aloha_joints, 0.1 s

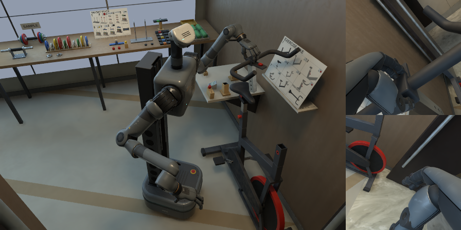R joints -43 26 40 128 71 -73 -40, 267 -500 894, 0 0 -100, 96 29 0, 96, tips 17 -13 122, 29 106 123, 6 107 125, -18 107 121. L joints -1 49 52 132 96 -93 -14, 420 389 1219, 33 -17 -93, -73 58 -37, 47, tips 16 -19 123, 27 -82 125, 6 -83 125, -15 -76 121. Torso joints 708. Base. Camera 420 -1100 2011, -25 70 -66, 95 32 -3
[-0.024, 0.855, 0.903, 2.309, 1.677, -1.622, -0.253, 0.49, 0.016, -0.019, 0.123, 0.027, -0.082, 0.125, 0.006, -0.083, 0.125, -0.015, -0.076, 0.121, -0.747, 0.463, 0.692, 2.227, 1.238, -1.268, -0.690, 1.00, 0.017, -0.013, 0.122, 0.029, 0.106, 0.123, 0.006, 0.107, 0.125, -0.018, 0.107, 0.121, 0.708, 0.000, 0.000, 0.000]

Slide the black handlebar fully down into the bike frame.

[0.070, 0.893, 0.737, 2.319, 1.670, -1.541, -0.235, 0.34, 0.025, -0.072, 0.097, 0.024, -0.050, 0.117, 0.006, -0.064, 0.120, -0.015, -0.073, 0.121, -0.749, 0.460, 0.695, 2.224, 1.243, -1.267, -0.696, 1.00, 0.017, -0.013, 0.122, 0.029, 0.106, 0.124, 0.006, 0.107, 0.125, -0.018, 0.107, 0.121, 0.708, 0.000, 0.000, 0.000]
